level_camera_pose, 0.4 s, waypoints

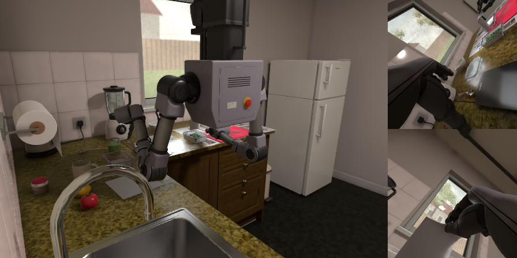R 37 369 1657, -58 21 79, -12 -98 17, 0, tips 15 39 125, 21 51 126, 5 48 126, -11 40 62, -27 38 57. L -331 386 1355, -21 85 48, -27 42 -87, 96, tips 15 12 123, 26 -105 124, 5 -106 125, -16 -106 122, -40 -102 103. Base. Camera 570, 0 27 96, 100 0 0
R509592664442521579488402517000t500500500i500500500m500500500r500500500l500500500 L417597589479585548473542413096t500500500i500500500m500500500r500500500l500500500 B500500500

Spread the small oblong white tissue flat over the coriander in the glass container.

R508592666t500506498i499495498m500499500r500500501l500500501 B500500499
